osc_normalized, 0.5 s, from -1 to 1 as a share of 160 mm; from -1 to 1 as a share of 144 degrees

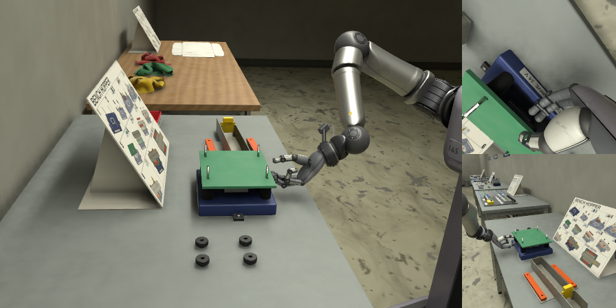R 573 -148 77, 94 -32 11, 12 1 -99, 23, tips 12 22 105, 20 57 105, 6 58 106, -8 34 56. Base. Camera 1088 725 522, -38 -84 -38, -92 40 4

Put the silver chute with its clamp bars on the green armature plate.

[-0.225, 0.072, 0.281, 0.000, 0.000, 0.000, 0.44, 0.000, 0.000, 0.000, 0.000, 0.000, 0.000, 0.000, 0.000, 0.000, 0.000, 0.000, 0.000, 0.000, 0.000, 0.000]
